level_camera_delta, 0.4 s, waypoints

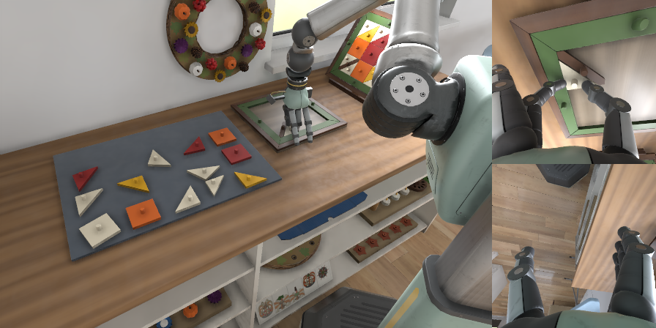R 742 399 778, 1 100 -1, -75 1 67, 126, tips 0 -75 145, 23 74 147, 0 74 147, -23 74 147. L 169 610 877, 1 100 0, -29 0 96, 24, tips 0 22 145, 23 -98 133, 0 -20 147, -23 -96 135. Base. Camera 646, 2 67 74, 100 -3 0

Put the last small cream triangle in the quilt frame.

R500500500500499500500r500500500 L498484498500500500499t500499500i500495496m500500500r500494495 B500500500
